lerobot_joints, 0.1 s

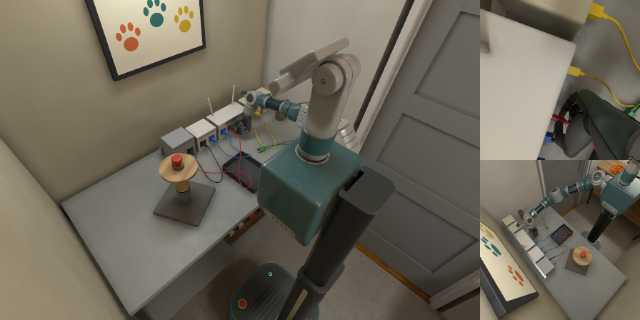R joints 52 42 -52 50 84 -72 106, 644 -301 38, 31 80 -51, -18 -48 -86, 0, tips 19 35 106, 19 57 108, 6 45 63, -10 43 56, -22 42 51. Torso joints 768. Base. Camera -142 439 961, 48 -49 -73, -70 -71 2
{"j1.pos": 51.7, "j2.pos": 42.4, "j3.pos": -51.8, "j4.pos": 49.9, "j5.pos": 83.9, "j6.pos": -72.3, "j7.pos": 106.1, "grip.pos": 0, "thumb_x.pos": 18.7, "thumb_y.pos": 35.3, "thumb_z.pos": 106.2, "index_x.pos": 18.5, "index_y.pos": 56.5, "index_z.pos": 107.6, "middle_x.pos": 6.5, "middle_y.pos": 44.7, "middle_z.pos": 62.8, "ring_x.pos": -10.1, "ring_y.pos": 43.1, "ring_z.pos": 55.9, "little_x.pos": -21.9, "little_y.pos": 41.8, "little_z.pos": 51.1, "t1.pos": 767.7, "forward.pos": 0.0, "left.pos": 0.0, "turn_left.pos": 0.0}

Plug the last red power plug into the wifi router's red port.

{"j1.pos": 52.2, "j2.pos": 41.7, "j3.pos": -51.8, "j4.pos": 48.7, "j5.pos": 83.7, "j6.pos": -72.4, "j7.pos": 105.6, "grip.pos": 0, "thumb_x.pos": 19.7, "thumb_y.pos": 50.3, "thumb_z.pos": 98.2, "index_x.pos": 21.5, "index_y.pos": 42.5, "index_z.pos": 99.6, "middle_x.pos": 6.5, "middle_y.pos": 44.5, "middle_z.pos": 63.3, "ring_x.pos": -10.0, "ring_y.pos": 42.7, "ring_z.pos": 55.8, "little_x.pos": -21.3, "little_y.pos": 41.1, "little_z.pos": 51.3, "t1.pos": 767.7, "forward.pos": -0.1, "left.pos": 0.0, "turn_left.pos": 0.0}
